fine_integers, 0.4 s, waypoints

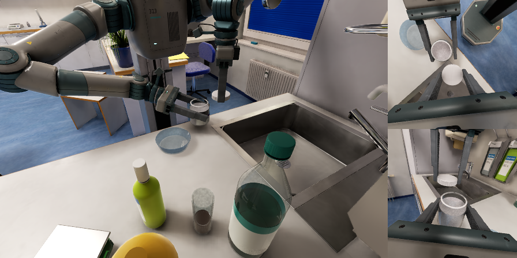R 568 -109 981, 67 67 -31, 71 -71 0, 74. L 587 -52 1042, 0 0 -100, -73 68 0, 62. Camera 1010 -472 1326, -66 46 -60, 59 81 -2
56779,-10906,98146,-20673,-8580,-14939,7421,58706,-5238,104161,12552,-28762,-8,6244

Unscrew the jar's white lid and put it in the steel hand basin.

58122,-17875,100376,-21352,-7824,-15295,6715,67240,4476,102093,9578,-29897,-127,5462
